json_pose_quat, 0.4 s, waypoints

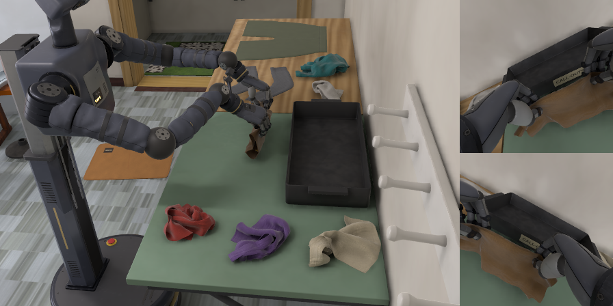R 621 154 113, 9 25 -96, 99 4 11, 0, tips 15 50 120, 20 60 126, 3 56 125, -12 52 122, -28 55 109. L 614 299 115, 12 -24 -96, -99 -4 -12, 0, tips 17 -44 123, 24 -58 126, 3 -58 125, -12 -52 120, -27 -53 109. Base. Camera 801 -1345 1019, -16 82 -55, 99 15 -6
{"right": {"position": [0.621, 0.154, 0.113], "rotation": [0.051, -0.682, -0.719, -0.123], "gripper": 0.000, "thumb": [0.015, 0.050, 0.120], "index": [0.020, 0.060, 0.126], "middle": [0.003, 0.056, 0.125], "ring": [-0.012, 0.052, 0.122], "little": [-0.028, 0.055, 0.109]}, "left": {"position": [0.614, 0.299, 0.115], "rotation": [0.043, 0.711, -0.691, 0.127], "gripper": 0.000, "thumb": [0.017, -0.044, 0.123], "index": [0.024, -0.058, 0.126], "middle": [0.003, -0.058, 0.125], "ring": [-0.012, -0.052, 0.120], "little": [-0.027, -0.053, 0.109]}, "base": [0.000, 0.000, 0.000]}

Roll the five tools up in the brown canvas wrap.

{"right": {"position": [0.651, 0.186, 0.114], "rotation": [0.042, -0.670, -0.728, -0.137], "thumb": [0.020, 0.074, 0.105], "index": [0.020, 0.039, 0.116], "middle": [0.004, 0.046, 0.120]}, "left": {"position": [0.641, 0.332, 0.116], "rotation": [0.030, 0.719, -0.680, 0.137], "thumb": [0.020, -0.076, 0.105], "index": [0.019, -0.035, 0.116], "middle": [0.004, -0.049, 0.120], "ring": [-0.012, -0.052, 0.119]}}
